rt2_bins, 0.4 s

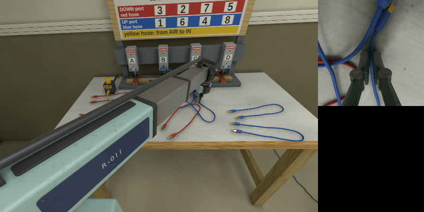R 761 -433 17, 16 8 -98, 45 -90 0, 5. Base. Camera 27 -236 563, 78 4 -62, 2 -100 -5

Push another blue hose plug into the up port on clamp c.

0 107 94 131 128 128 161 239 128 128 128
